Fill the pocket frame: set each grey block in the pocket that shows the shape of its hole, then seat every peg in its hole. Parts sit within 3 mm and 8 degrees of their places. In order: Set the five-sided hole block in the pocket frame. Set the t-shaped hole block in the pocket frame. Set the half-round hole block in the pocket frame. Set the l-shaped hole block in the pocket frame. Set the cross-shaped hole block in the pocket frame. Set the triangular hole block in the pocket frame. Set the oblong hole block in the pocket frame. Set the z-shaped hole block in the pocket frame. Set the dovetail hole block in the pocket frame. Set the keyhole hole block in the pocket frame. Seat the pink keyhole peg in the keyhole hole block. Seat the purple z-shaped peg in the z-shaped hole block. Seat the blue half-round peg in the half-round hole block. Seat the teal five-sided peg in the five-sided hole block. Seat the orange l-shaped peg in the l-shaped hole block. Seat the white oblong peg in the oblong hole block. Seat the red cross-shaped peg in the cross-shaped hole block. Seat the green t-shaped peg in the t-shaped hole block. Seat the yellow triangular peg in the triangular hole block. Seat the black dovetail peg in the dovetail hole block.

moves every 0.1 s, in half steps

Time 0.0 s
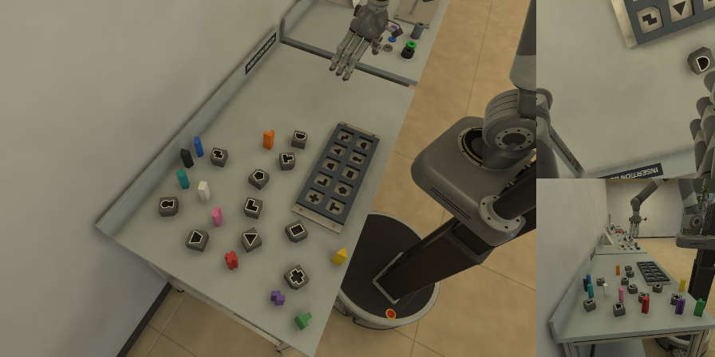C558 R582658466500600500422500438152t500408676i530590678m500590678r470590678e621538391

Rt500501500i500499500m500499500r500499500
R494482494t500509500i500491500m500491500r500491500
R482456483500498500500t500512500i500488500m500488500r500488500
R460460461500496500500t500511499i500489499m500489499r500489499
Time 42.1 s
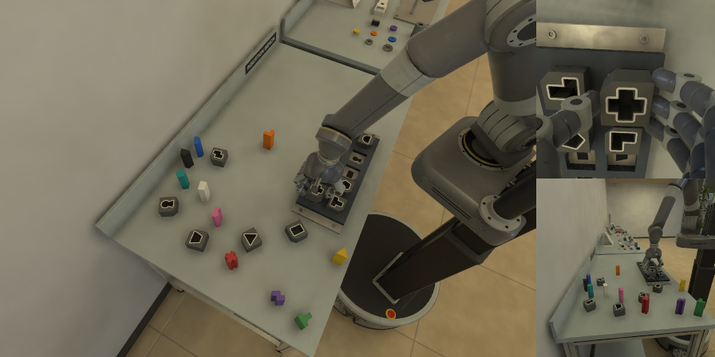C558 R547711370500600500412500548048t500464675i530535678m500535678r470534678e589554356

hold
R502500499
hold
hold
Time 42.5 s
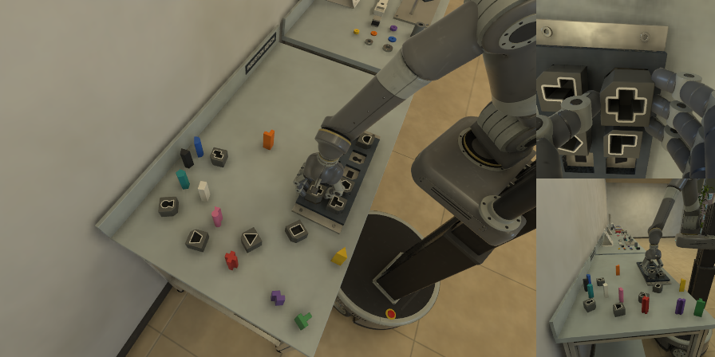C558 R547713371501600500412500548048t500464675i530535678m500535678r470534678e588555356

R503502503499502503500
R506504504499502504500
R504508505
R502510499
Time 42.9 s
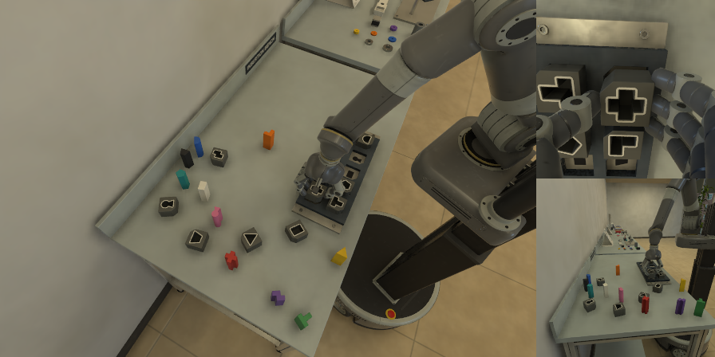C558 R548714372499600500413499549048t500464675i530535678m500535678r470534678e587555358

R501510497
R500510500
R501512502
R501512502
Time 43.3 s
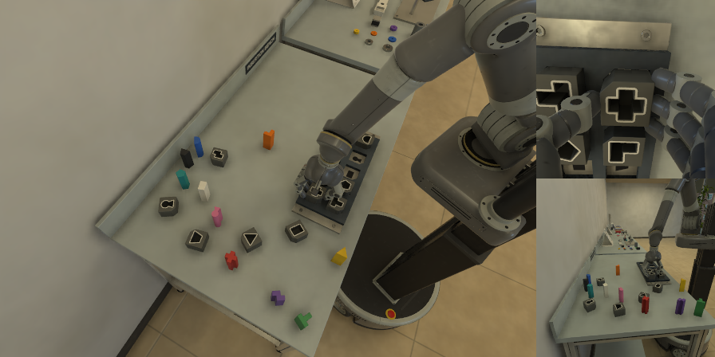C558 R548717371499600500413499549048t500464675i530535678m500535678r470534678e585557358

R500510500
R500510500
R500510500
hold
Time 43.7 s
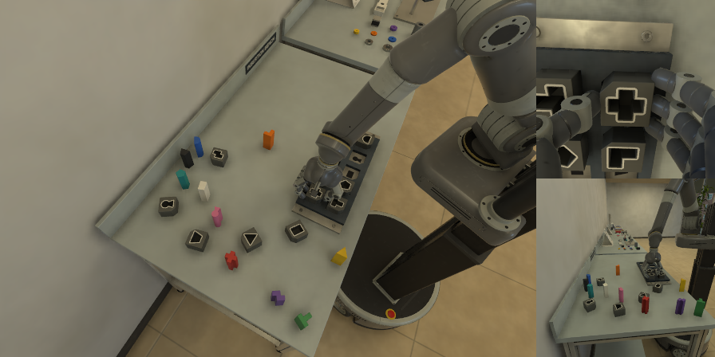C558 R548719371499600500413499549048t500464675i530535678m500535678r470534678e584558359

R500500500
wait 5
R502498499t500514497i500491498m500490498r500493499
Rt500506499i500496499m500496499r500497500
R500498500t500499500i500501500m500501500r500501500
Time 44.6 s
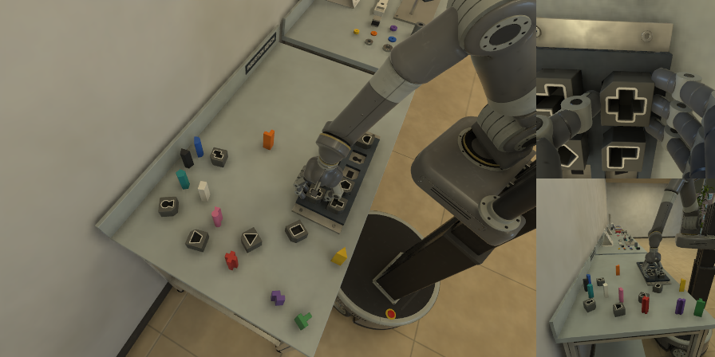C558 R548718371499600500413499549049t500464676i530535678m500536678r470535678e584558359

R500498500t500498500i500502500m500502500r500502500
R500496500t500497500i500503500m500503500r500503500
R500496500t500497500i500503500m500503500r500503500
R500494500t500497500
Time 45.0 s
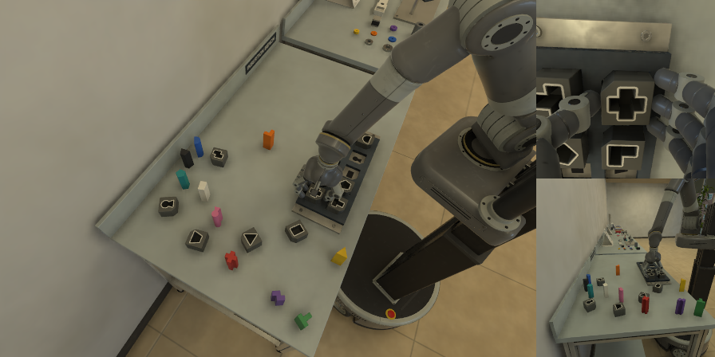C558 R547718371499600500413499549054t500462676i530538678m500539678r470537678e584558359

R500490500t500497500
R502482499t500497500
R499474498
R489466491500504500500t500499500
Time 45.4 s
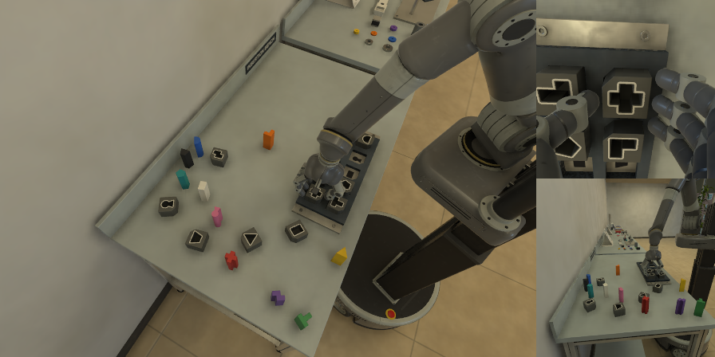C558 R547714371498600500413499549058t500459676i530539678m500540678r470539678e587555358

R473462482500508500500
R448474462500514500500
R425492445501522497500r500501500
R412502436501524497500
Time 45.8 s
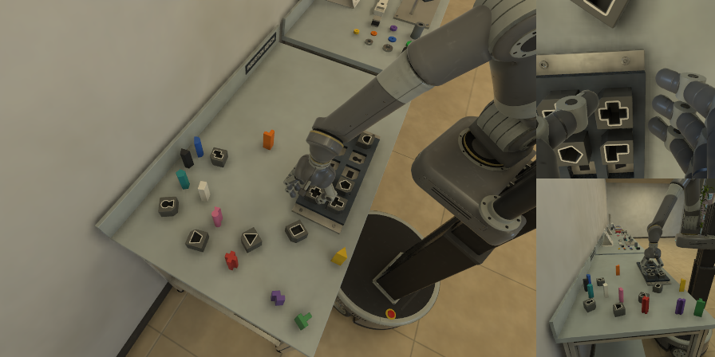C558 R537708364499600500419499558058t500459676i530539678m500540678r470539678e588556349

R409504433500524500500
R409504435500524500500
R410506437501524502500
R409508435499524503500
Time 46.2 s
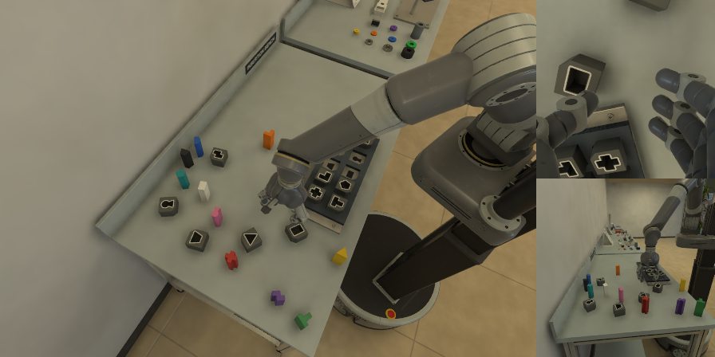C558 R516710349500600501431499573058t500459676i530539678m500540678r470539678e582567337

R411508434498524501500e472564454
R419506440500522500500e474564458
R430506447501520502500e476556472
R448504464499514503500e482540485
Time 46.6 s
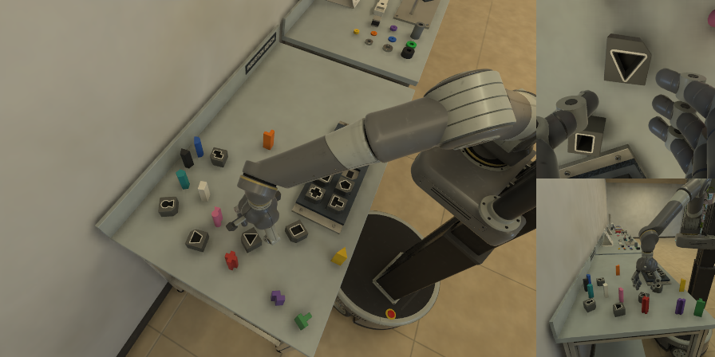C558 R498711335501600501445500583058t500459676i530539678m500540678r470539678e576582329

R470504480499508503500
R487500492
hold
hold
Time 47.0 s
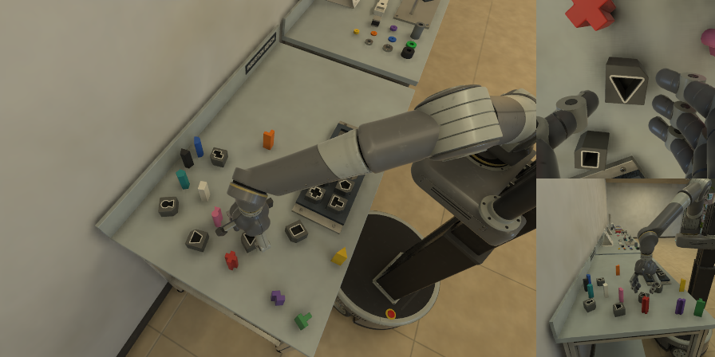C558 R494712332500600501448500585058t500459676i530539678m500540678r470539678e574585328

hold
hold
R496514499498504501500t500496500i500504500m500503500r500504500
R493528498498506501500
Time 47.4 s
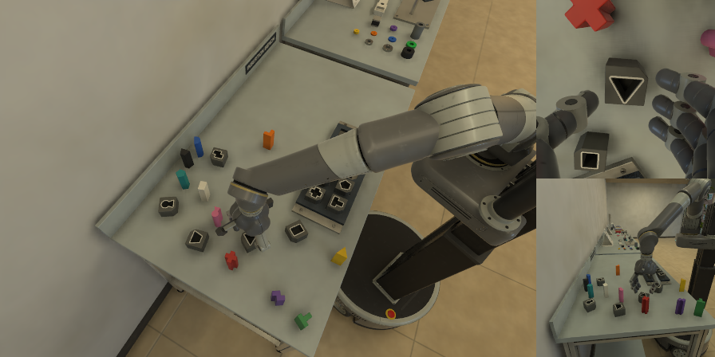C558 R494713332500600500449500586059t500458676i530540678m500540678r470540678e574586328

R496536499
R497538499500502500500
R500532500
R500522500
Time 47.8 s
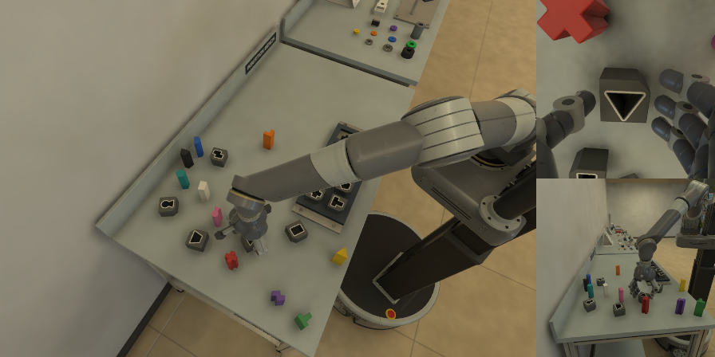C558 R493721332500600500451500587064t500455675i530543678m500542678r470543678e571591328

R500510500
R502502499
hold
hold
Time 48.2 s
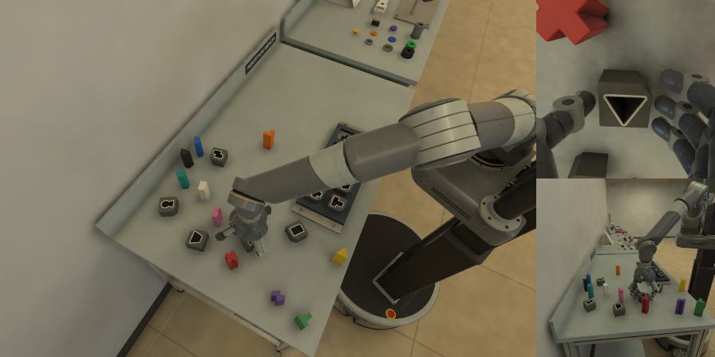C558 R493722332500600500451500587064t500455675i530543678m500542678r470543678e571592328

Rt500504500i500496500m500495500r500496500
Rt500512500i500488500m500488500r500488500
Ri500488500
Rt500503500i500499500m500499500r500499500
Rt500507498i500499499m500497498r500499499
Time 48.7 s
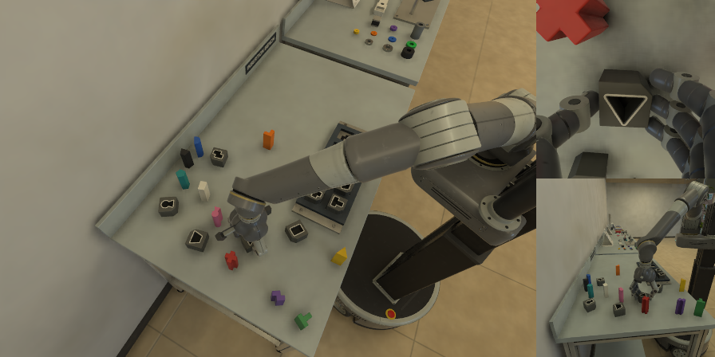C558 R493722332500600500451500587051t500462676i530533678m500536679r470535678e571592328

Rt500513497i500497499m500493498r500496499
R501494502t500516495i500493498m500490497r500492498
R510458511500492500500t500514497m500489498
R524422528500482500500t500516496i500494499m500486497r500489498
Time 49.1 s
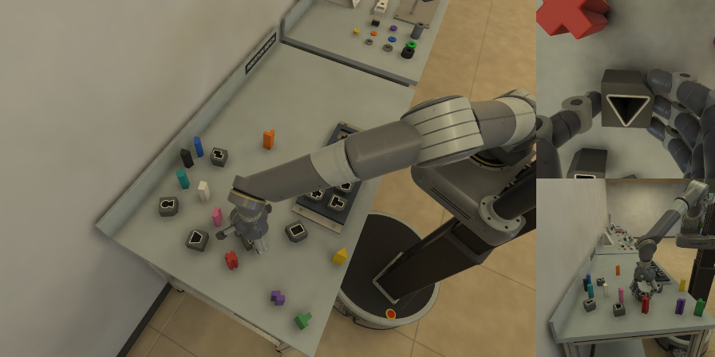C558 R494719333500600500449500586049t500465675i530529677m500537678r470536678e572589328

R547410554500466500500
R569422574500452500500m500485497
R576456584499444498500r500489498
R581486587499440498500
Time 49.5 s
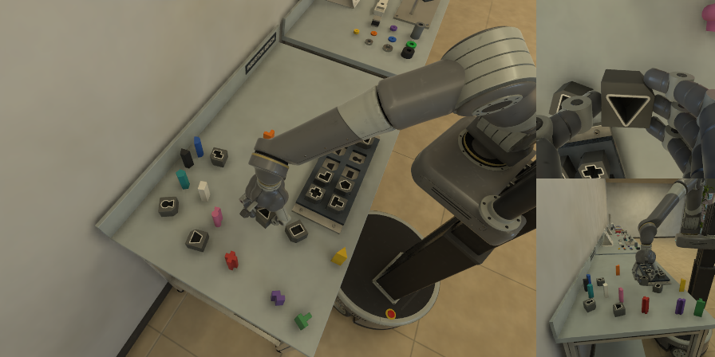C558 R507703348499600499423500564048t500465675i530527676m500537678r470535678e580568339

R582500589501440497500e523450564
R581500587501442497500e523456564
R581500587501442497500e523460570
R580500590499442498500e524462572
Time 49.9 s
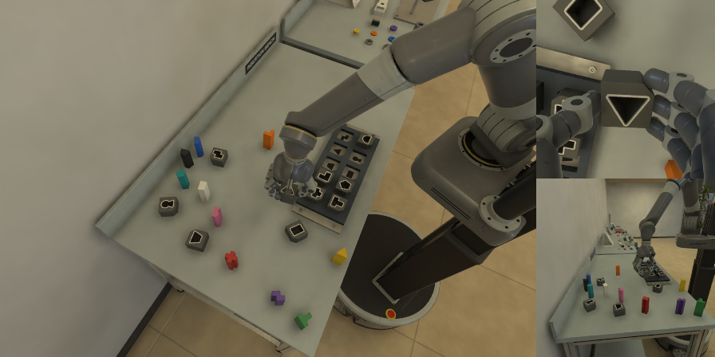C558 R525703367499600500403499523048t500465675i530527676m500536678r470535678e586557355

R579500588499442498500
R579500588502442499500
R581500587502442499500
R581500587499442498500
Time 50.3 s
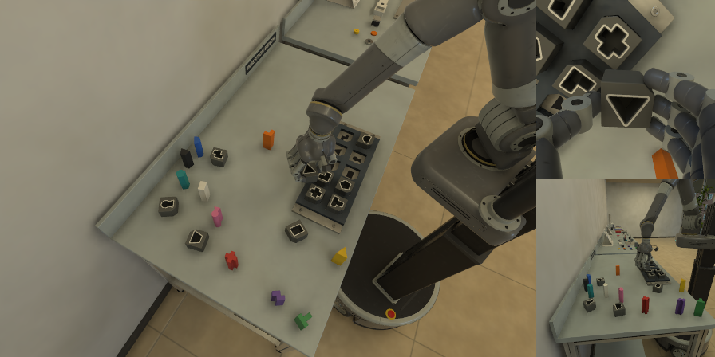C558 R542703387499600500402499478048t500465675i530527676m500536678r470535678e592550371

R579500588499442498500
R579500588500442500500
R579500588500442500500
R579504586502442499500
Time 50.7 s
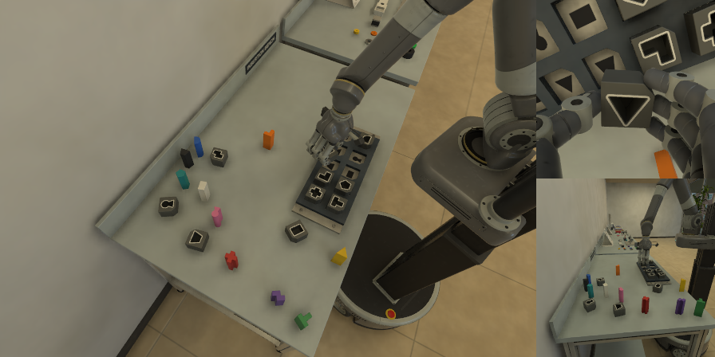C558 R560703406499600499422499437048t500465675i530527676m500536678r470535678e601546389

R572522579502446499500
R562540568499454498500
R543546549499468498500
R526542529502480499500
